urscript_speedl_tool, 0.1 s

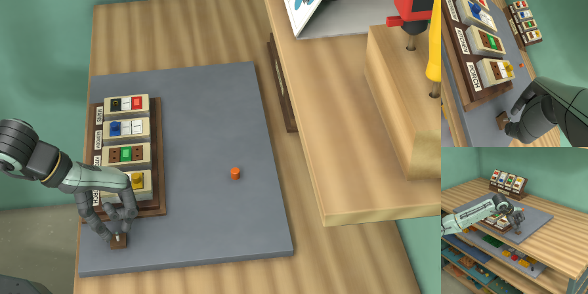R -244 1012 883, 18 93 -32, 87 0 50, 8, tips 19 37 149, 21 75 150, 8 52 89, -14 48 80. Camera 1071, -3 68 73, 100 5 0

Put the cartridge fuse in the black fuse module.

speedl(in_tool([0.014, -0.002, 0.026, 0.00, 0.00, 0.00]), a=5)
rq_move(242)
set_thumb([0.001, 0.027, -0.010])
set_index([0.000, 0.000, 0.000])
set_middle([0.000, 0.000, 0.000])
set_ring([0.000, 0.000, 0.000])
